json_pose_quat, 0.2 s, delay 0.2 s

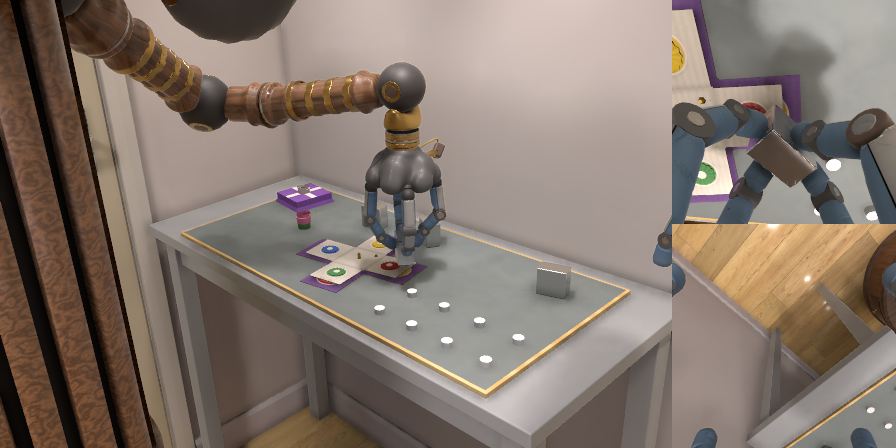R 483 -573 241, 0 0 -100, 0 100 0, 195, tips 0 -110 179, 109 0 179, 0 109 179, -109 0 179. L 566 42 80, -1 1 -100, 79 -61 -1, 23, tips 0 21 176, 32 1 179, 1 -22 177, -30 0 179. Camera -241 -773 598, 57 72 -39, 76 -64 -7
{"right": {"position": [0.483, -0.573, 0.241], "rotation": [0.001, 0.000, -1.000, 0.000], "gripper": 0.195, "thumb": [0.000, -0.110, 0.179], "index": [0.109, 0.000, 0.179], "middle": [0.000, 0.109, 0.179], "ring": [-0.109, 0.000, 0.179]}, "left": {"position": [0.566, 0.042, 0.080], "rotation": [0.006, -0.897, -0.443, 0.001], "gripper": 0.023, "thumb": [0.000, 0.021, 0.176], "index": [0.032, 0.001, 0.179], "middle": [0.001, -0.022, 0.177], "ring": [-0.030, 0.000, 0.179]}}

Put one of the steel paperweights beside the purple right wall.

{"right": {"rotation": [0.001, -0.001, -1.000, -0.001]}, "left": {"position": [0.575, -0.018, 0.062], "rotation": [0.002, -0.829, -0.559, -0.002], "gripper": 0.008, "thumb": [0.000, -0.003, 0.159], "index": [-0.015, -0.001, 0.148], "middle": [0.000, 0.015, 0.149], "ring": [0.017, 0.000, 0.147]}}
